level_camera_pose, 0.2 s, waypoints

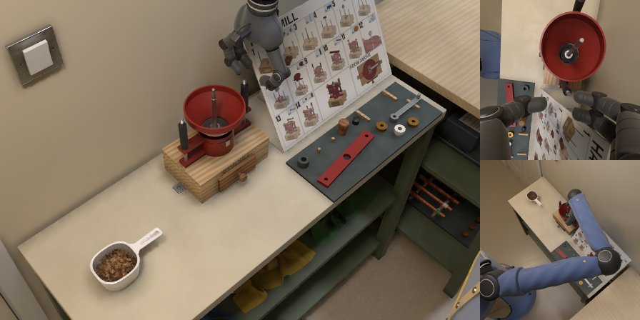R 32 865 936, -7 100 -1, -72 -4 69, 41, tips 0 -32 159, 15 31 160, -15 31 160. Base. Camera 1095, 0 78 63, 100 0 0
R508716484493600499428496569041t500500500i500500500m500500500 B500500500

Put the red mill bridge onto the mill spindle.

R513714481495600497413497549042t500499500i500501500m500501500
